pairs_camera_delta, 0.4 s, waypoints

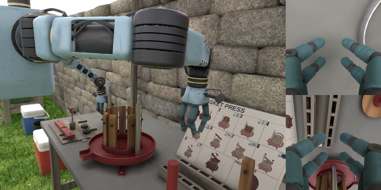R 158 103 681, -5 97 22, -72 12 -68, 20, tips 19 -18 131, 19 18 131, -19 18 131, -19 -18 131. L -241 111 1411, 14 90 41, 63 -40 67, 26, tips 19 21 131, 19 -21 131, -19 -21 131, -19 21 131. Base. Camera 493, 3 -97 -22

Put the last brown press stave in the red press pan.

R: position x=+158 y=+59 z=-53 rotation rx=-0.4 ry=+8.9 rz=+0.8 grip=-1 thumb thumb_x=+0 thumb_y=+1 thumb_z=+0 index index_x=+0 index_y=+0 index_z=+0 middle middle_x=+0 middle_y=+0 middle_z=+0 ring ring_x=+0 ring_y=+0 ring_z=+0 | L: position x=+0 y=+0 z=+0 grip=+1 thumb thumb_x=+0 thumb_y=-1 thumb_z=+0 index index_x=+0 index_y=+0 index_z=+0 middle middle_x=+0 middle_y=+0 middle_z=+0 ring ring_x=+0 ring_y=+0 ring_z=+0
